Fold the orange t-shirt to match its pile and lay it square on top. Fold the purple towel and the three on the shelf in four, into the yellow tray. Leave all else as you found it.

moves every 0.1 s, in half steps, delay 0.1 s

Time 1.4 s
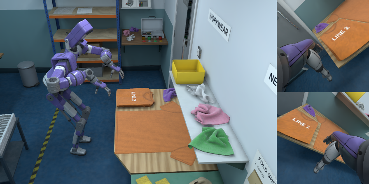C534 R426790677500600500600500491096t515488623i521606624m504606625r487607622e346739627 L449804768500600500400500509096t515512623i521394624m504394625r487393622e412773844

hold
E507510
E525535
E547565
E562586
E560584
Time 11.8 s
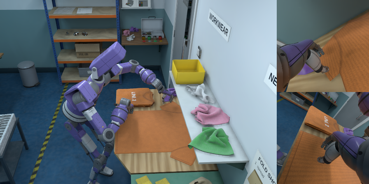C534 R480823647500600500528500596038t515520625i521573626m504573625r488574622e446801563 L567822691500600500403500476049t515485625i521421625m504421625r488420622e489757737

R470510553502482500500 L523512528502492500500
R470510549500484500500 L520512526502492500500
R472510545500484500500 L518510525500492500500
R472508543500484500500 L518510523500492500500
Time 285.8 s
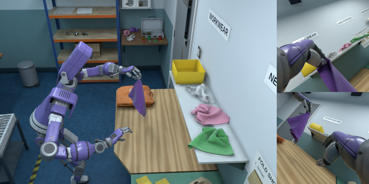C534 R481790552565557550545418535060t515509624i521584626m504584626r487585622e374766492 L502730638576557469447582522000t515461624i521446627m503447626r487453622e422757718

hold
hold
hold
hold
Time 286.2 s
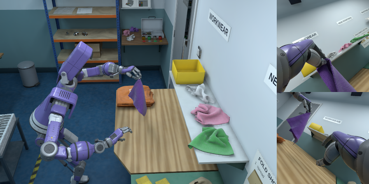C534 R481790552565557550545418535060t515509624i521584626m504584626r487585622e374766492 L502730638576557469447582522000t515461624i521446627m503447626r487453622e422757718

hold
Re506484494
Re512470491
Re515466489
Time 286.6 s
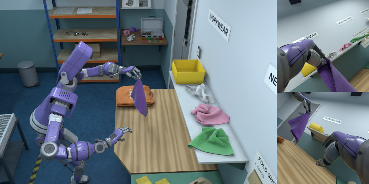C534 R481790552565557550545418535060t515509624i521584626m504584626r487585622e374765492 L502730638576557469447582522000t515461624i521446627m503447626r487453622e422757718

Re514468491
Re516464491
Re520464493
Re520462493
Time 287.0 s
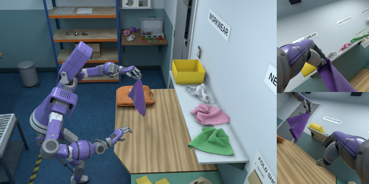C534 R481790552565557550545418535060t515509624i521584626m504584626r487585622e377758490 L502729638576557469447582522000t515461624i521446627m503447626r487453622e422757718

Re524462495
Re522458495
Re522468499
Re516476501
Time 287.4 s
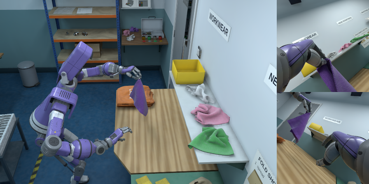C534 R481790552565557550546418535060t515509624i521584626m504584626r487585622e382750488 L502730638576557469447582522000t515461624i521446627m503447626r487453622e422757718

hold
Re506488502
hold
hold
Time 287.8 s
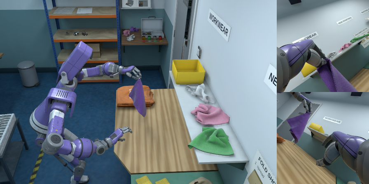C534 R481790552565557550546418535060t515509624i521584626m504584626r487585622e384746488 L502730638576557469447582522000t515461624i521446627m503447626r487453622e422757718

hold
R502498504504500500500e502504502 L506498496500496500500
R504498508510502502500e506506502 L514498493500494500500e512504491
R506498510514504503500e504512502 L521498489500492500500e521502477
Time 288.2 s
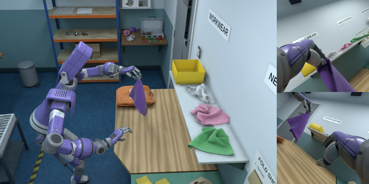C534 R481790552565557550546418535060t515509624i521584626m504584626r487585622e384746488 L502730638576557469447582522000t515461624i521446627m503447626r487453622e423758718

R505496514514504503500 L523494489500490500500
R503502514516504505500 L525498489500488500500
R505496514518504503500 L527496489500486498500
R507496518520504503500 L527496487500486500500
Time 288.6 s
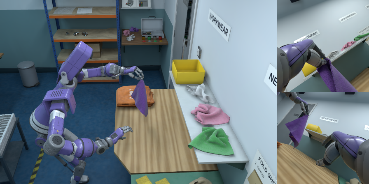C534 R482789554565553554548416524060t515509624i521584626m504584626r487585622e385749489 L507729636578557475445582518000t515461624i521446627m503447626r487453622e428758713

R507494520520504503500 L529494485500486500500
R507494520522504505500 L531494485500484500500
R509494522524506505500 L533496484500482500500
R509494522524506505500 L533496484500482498500
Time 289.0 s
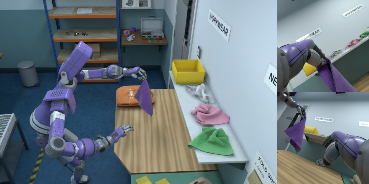C534 R484788558565547559551415512060t515509624i521584626m504584626r487585622e386756490 L513728634580557482444582513000t515461624i522446627m503447626r487453622e434758705

R509494524526506505500 L535496484500482498500
R509494526528506505500 L535494484500480500500
R511494529528506505500 L533494484500480500500e526484453
R511494529528506505500 L533494484500480500500
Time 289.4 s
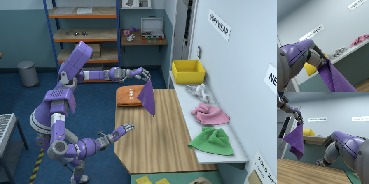C534 R486786564566537565555417492060t515509624i521584626m504584626r487585622e387764492 L521727631582557494443582504000t514461624i522446627m503447626r487453622e440757695

R511494531530508505500 L531496485500478500500
R510492533530508505500 L531496485500478498500
R512492533532508505500 L531494483500478498500
R512492533532506505500 L529494485500478500500
